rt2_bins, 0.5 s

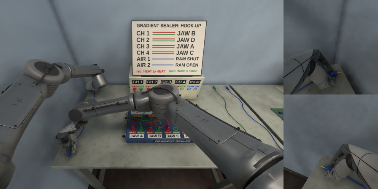R 378 343 17, -51 -3 -86, -2 100 -3, 7, tips 16 34 135, 17 67 136, 7 47 80, -11 43 71. L 864 358 16, 61 -2 -79, 0 -100 2, 10, tips 15 -32 134, 17 -70 135, 7 -47 80, -11 -44 71. Base. Head 0 41. Camera 141 2 585, 75 0 -66, 0 -100 0

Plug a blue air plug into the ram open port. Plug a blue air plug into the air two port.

0 128 128 129 128 128 128 255 130 141 123 131 112 123 128 128 127 128 128 128 128 128 129 128 128 128 253 128 124 128 128 134 128 128 128 128 128 128 128 128 128 128 128 128
